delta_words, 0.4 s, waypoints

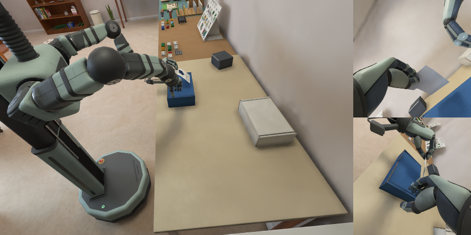R -60 542 695, 0 100 0, 28 0 96, 36, tips 13 15 104, 18 64 105, 3 64 105, -10 65 102. L -51 502 856, 85 52 2, -52 85 -2, 0, tips 13 -36 104, 18 -44 104, 3 -45 104, -10 -42 102. Base. Camera 1462, -7 72 69, 100 9 0

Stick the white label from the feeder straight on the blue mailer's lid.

R right 0t500500500i500500500m500500500r500500500 L left 8 down 39 away 5 tipnear 4 ccw 3t500495498i500504498m500503499r500500500 B500500500
